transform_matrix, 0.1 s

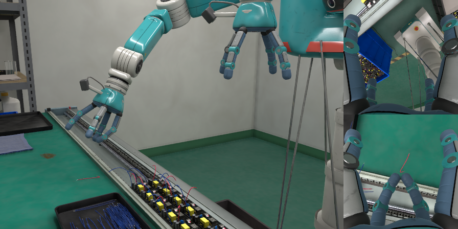R 579 -420 114, 51 3 -86, -57 -73 -36, 70, tips 0 -73 123, 72 0 123, 0 10 124, -10 0 124. L 413 -69 294, 0 0 -100, 0 -100 0, 126, tips 0 73 123, 73 0 123, 0 -73 123, -73 0 123. Camera 943 304 348, -64 -74 -22, -76 65 0
right matrix: 0.642 -0.574 0.508 0.579 -0.678 -0.734 0.029 -0.420 0.356 -0.364 -0.861 0.114; gripper: 0.070; thumb: 0.000 -0.073 0.123; index: 0.072 0.000 0.123; middle: 0.000 0.010 0.124; ring: -0.010 0.000 0.124
left matrix: 1.000 0.000 -0.002 0.413 0.000 -1.000 0.000 -0.069 -0.002 0.000 -1.000 0.294; gripper: 0.126; thumb: 0.000 0.073 0.123; index: 0.073 0.000 0.123; middle: 0.000 -0.073 0.123; ring: -0.073 0.000 0.123

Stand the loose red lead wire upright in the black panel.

right matrix: 0.529 -0.682 0.506 0.584 -0.771 -0.635 -0.051 -0.422 0.356 -0.363 -0.861 0.089
left matrix: 1.000 0.000 -0.001 0.413 0.000 -1.000 0.000 -0.069 -0.001 0.000 -1.000 0.294; gripper: 0.117; thumb: 0.000 0.062 0.123; index: 0.062 0.000 0.123; middle: 0.000 -0.062 0.123; ring: -0.062 0.000 0.123
